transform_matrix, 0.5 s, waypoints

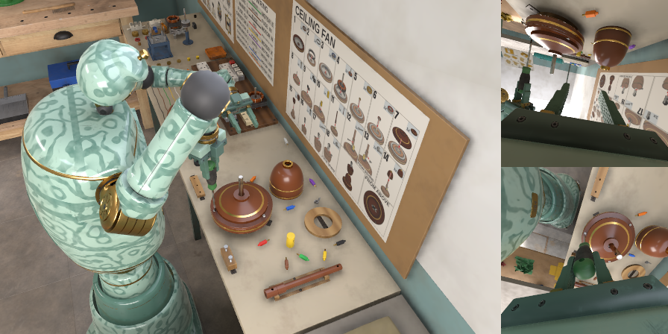R 309 -37 237, 1 -5 -100, 84 55 -2, 31. L 501 178 183, 10 -95 -30, 99 10 0, 55. Base. Camera 104 -901 1103, 25 67 -70, 93 -36 -1
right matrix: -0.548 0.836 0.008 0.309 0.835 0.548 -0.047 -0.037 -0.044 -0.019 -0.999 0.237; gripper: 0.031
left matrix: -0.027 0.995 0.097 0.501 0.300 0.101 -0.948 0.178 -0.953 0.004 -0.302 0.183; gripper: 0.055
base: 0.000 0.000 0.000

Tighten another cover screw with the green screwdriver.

right matrix: -0.998 -0.066 0.012 0.309 -0.066 0.997 -0.044 -0.033 -0.009 -0.045 -0.999 0.237; gripper: 0.021
left matrix: -0.026 0.995 0.097 0.500 0.300 0.100 -0.949 0.178 -0.954 0.004 -0.301 0.183
base: 0.000 0.000 0.001
